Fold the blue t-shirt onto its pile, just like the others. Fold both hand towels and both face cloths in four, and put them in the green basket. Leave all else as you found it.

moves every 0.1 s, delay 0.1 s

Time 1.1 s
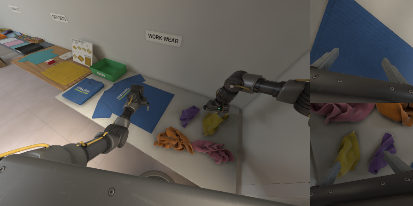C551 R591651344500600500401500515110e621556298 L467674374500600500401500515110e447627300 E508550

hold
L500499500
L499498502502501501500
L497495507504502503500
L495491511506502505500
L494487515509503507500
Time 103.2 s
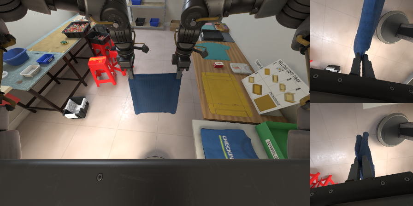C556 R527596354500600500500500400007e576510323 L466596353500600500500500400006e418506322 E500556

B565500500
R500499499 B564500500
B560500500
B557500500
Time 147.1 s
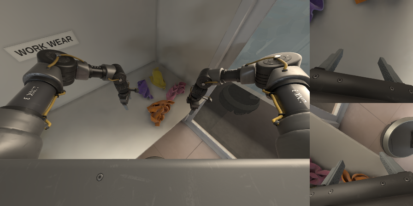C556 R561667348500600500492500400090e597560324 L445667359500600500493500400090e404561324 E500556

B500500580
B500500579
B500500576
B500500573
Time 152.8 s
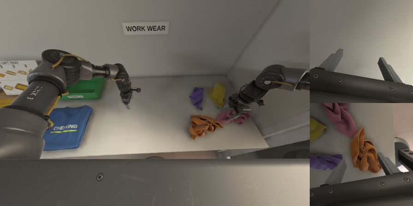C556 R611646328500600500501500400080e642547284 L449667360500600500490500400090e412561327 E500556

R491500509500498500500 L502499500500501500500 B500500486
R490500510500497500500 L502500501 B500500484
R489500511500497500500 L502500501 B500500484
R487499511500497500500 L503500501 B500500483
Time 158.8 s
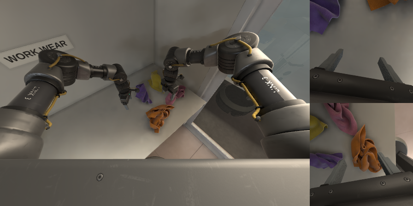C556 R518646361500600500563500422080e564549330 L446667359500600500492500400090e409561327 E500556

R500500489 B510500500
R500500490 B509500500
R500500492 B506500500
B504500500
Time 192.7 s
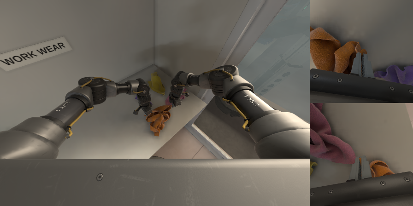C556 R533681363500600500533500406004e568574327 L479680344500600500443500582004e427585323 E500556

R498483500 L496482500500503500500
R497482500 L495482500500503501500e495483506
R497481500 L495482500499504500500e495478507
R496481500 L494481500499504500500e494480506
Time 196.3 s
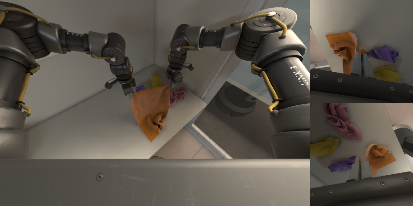C556 R524622364500600505531505405003e573532327 L460622344500600506469494595004e406528324 E500556

R503475497508503501500 L501476504507504501500e502472493
R503475497507504501500 L501476504507504501500e502473492
R503475498507504501500 L501476505507503501500
R504476499507503500500 L501476505507503501500
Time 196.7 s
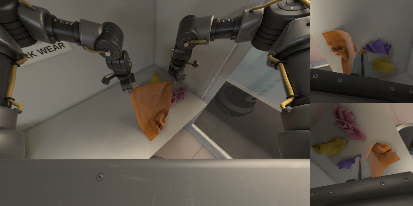C556 R525612363499599516526516405003e578523325 L460612346499599516474484595004e407518321 E500556

R503477498507503500500 L501476505507504501500
R502476499507504501500 L500476505508504500500
R502477498507504501500e504478491 L500477505508503500500
R502477498507503500500e501471488 L501477505507503501500
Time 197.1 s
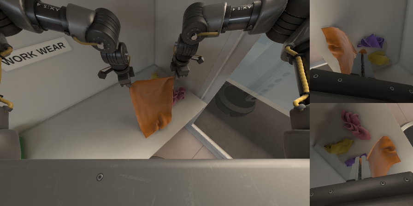C556 R527602362499596526521526406003e581516321 L461602349500596527479474594004e405511318 E500556

R502476498508503500500 L501476505507504501500
R502477498508503501500 L501477505508503501500
R502477499509503502500 L501476506509503502500e503481491
R503477499509504502500 L501477506509503503500e507476488
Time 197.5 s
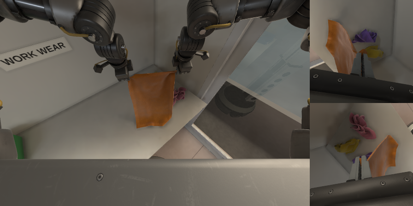C556 R527592362500593537516537409003e582507317 L461592351500593537484463592004e406505315 E500556

R503476499509504502500 L501477507510503502500e508474486
R502476499509503502500 L501477506509503502500e505479487
R501476499510503502500 L500476507509503502500e503483489
R501477499510503502500e500480487 L500477507509503502500
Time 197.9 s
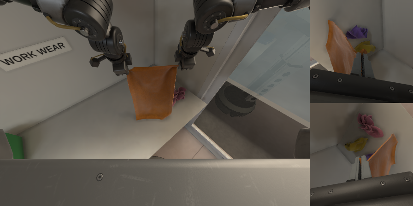C556 R528582361499587550511549414003e584501313 L461582354499587550489451586004e408495310 E500556

R501477499509503502500e497475484 L500477508510503502500
R502478499509503502500e497479486 L500477508510503502500
R502477499509503502500 L500477507509503502500
R502477499509503502500 L500477507509503502500
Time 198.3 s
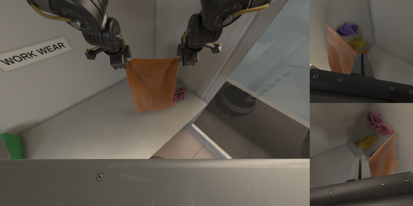C556 R529573361499579561505561421003e584493307 L462573357499579561494439579004e409491306 E500556

R502479499509503502500 L500478508509503502500
R501482500508503501500e495487490 L500482507508503502500
R500488500505502501500e494487490 L500488504505502502500
R500493500 L499494502503501501500
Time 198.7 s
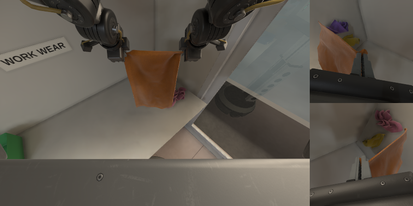C556 R529565361500572570501570428003e582488303 L462564360500572570499430572004e408488303 E500556

R500497500501500500500
R501500500
hold
L500500500
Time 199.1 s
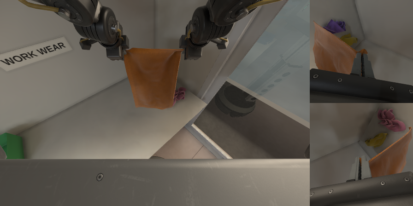C556 R529564361500571571500571429003e582487303 L462564360500571571500429571004e408488303 E500556

hold
hold
hold
hold
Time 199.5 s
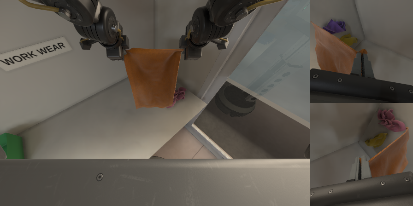C556 R529564361500571571500571429003e582487303 L462564360500571571500429571004e408488303 E500556

hold
hold
hold
hold
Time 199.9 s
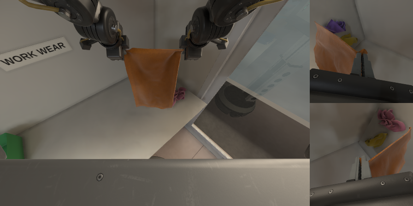C556 R529564361500571571500571429003e582487303 L462564360500571571500429571004e408488303 E500556

hold
hold
hold
B494500500
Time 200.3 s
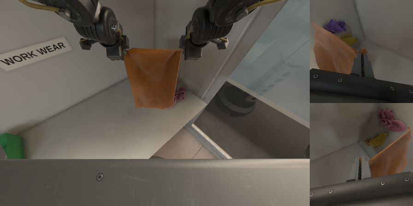C556 R529564361500571571500571429003e582487303 L462564360500571571500429571004e408488303 E500556

B484500500
B471500500
B460500500
B451500499
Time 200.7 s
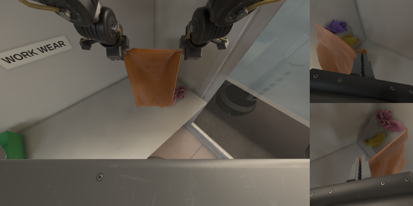C556 R529565360500571570500570429003e582487298 L462564360500571570500430571004e408488299 E500556

B443500499
B438500499
B435500500
B433500500
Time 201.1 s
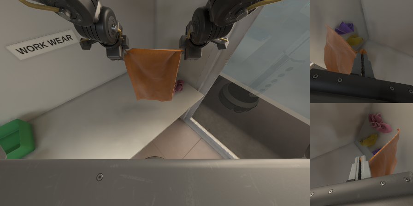C556 R529564361500571571500571429003e582487300 L462563360500571571500429571004e408488300 E500556

B434500499
B438500499
B444500499
B452500500
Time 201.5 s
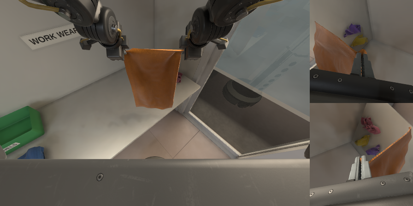C556 R529563361500571571500571429003e582487301 L462563361500570571500429570004e408488302 E500556

B460500500
B470500500
B483500500
B494500501
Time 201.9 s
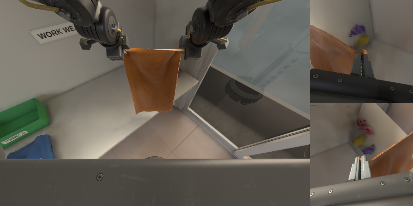C556 R529564361500571571500571429003e582487303 L462563360500570571500429570004e408488304 E500556

B499500508
B501500520
R499501502 L498501502 B500500534
B500500546
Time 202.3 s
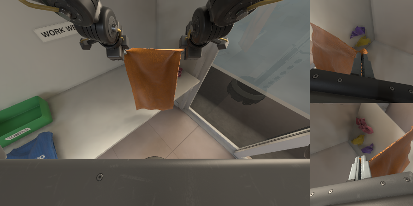C556 R529564361500571571500571429003e580487304 L462564360500571571500429571004e406488301 E500556

R496498497 B500500556
L496498497 B500500564
B500500571
R500500501 B500500574
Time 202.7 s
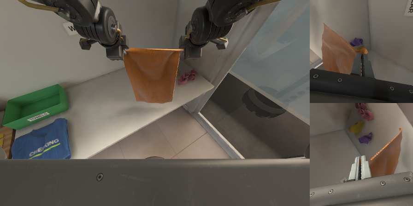C556 R529564361500571571500571429003e580487306 L461563360500571571500429571004e406488301 E500556

L500500500500499500500 B500500578
B500500579
B500500575
B500500571
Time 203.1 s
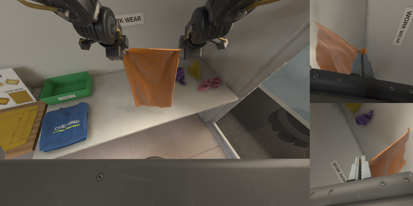C556 R529564361500571571500571429003e579487305 L461564360500571571500429571004e405488300 E500556

B500500564
L502500500 B500500556
L503500500 B500500546
B500500534
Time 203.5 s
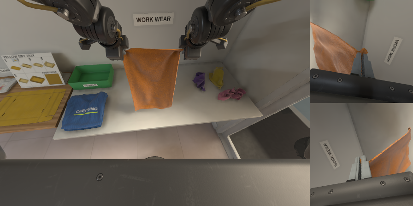C556 R529564361500571571500571429003e581487304 L461564360500571571499429571004e407488302 E500556

R502500499 B500500522
L502499500 B501500511
R503500499 B506500502
R503500500 B516500499
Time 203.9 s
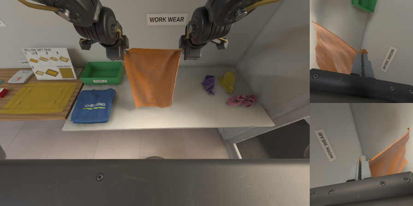C556 R529564361500571571500571429003e582487304 L462563360500571571499429571004e409488304 E500556

B529500499
B541500500
L499504507 B551500500
B557500500
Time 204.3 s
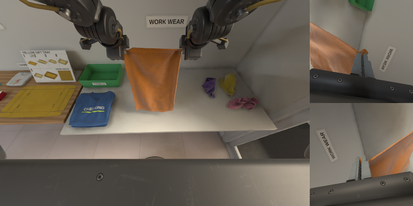C556 R529563361500570571500571430003e582487307 L462563361500570571500429570004e408488308 E500556

B561500500
B562500500
B561500500
B556500500
